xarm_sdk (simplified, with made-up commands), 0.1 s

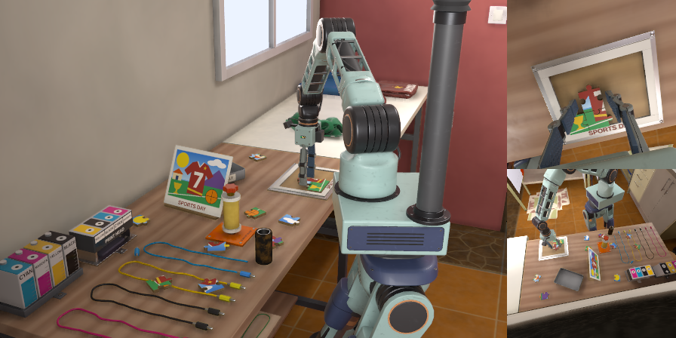R 145 -582 30, 0 0 -100, -36 -93 0, 65. Base. Camera 219 1253 795, 5 -93 -37, -100 -5 -1
arm.set_servo_cartesian([145.2, -582.1, 30.3, -179.9, 0.1, -21.2])
arm.set_gripper_position(402)
base.move(0.0, 0.0, 0.0)

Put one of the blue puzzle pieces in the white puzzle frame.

arm.set_servo_cartesian([147.3, -580.0, 39.3, -179.9, 0.1, -21.2])
